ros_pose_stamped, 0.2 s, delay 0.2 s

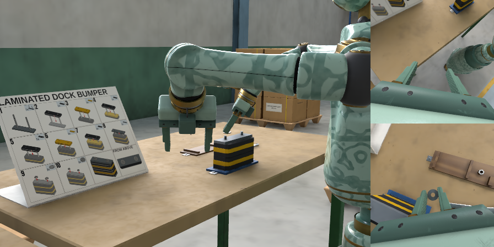R 516 -159 103, 48 14 -86, 29 -96 0, 27. L 373 495 193, 23 -52 -82, -91 -41 -1, 72. Base. Camera -14 1343 403, 41 -89 -17, -91 -42 0
right_pose: {position: {x: 0.5158, y: -0.1588, z: 0.1034}, orientation: {x: -0.955, y: -0.140, z: -0.259, w: 0.037}}
right_gripper: {position: 0.0268}
left_pose: {position: {x: 0.3734, y: 0.4946, z: 0.1928}, orientation: {x: 0.800, y: -0.521, z: 0.251, w: 0.160}}
left_gripper: {position: 0.0724}
base: {forward: 0.0000, left: 0.0000, turn_left: 0.000}

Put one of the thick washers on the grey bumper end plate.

right_pose: {position: {x: 0.4855, y: -0.0594, z: 0.1305}, orientation: {x: -0.920, y: -0.277, z: -0.264, w: 0.085}}
right_gripper: {position: 0.0000}
left_pose: {position: {x: 0.3734, y: 0.4945, z: 0.1928}, orientation: {x: 0.800, y: -0.521, z: 0.251, w: 0.160}}
base: {forward: 0.0000, left: 0.0002, turn_left: 0.000}
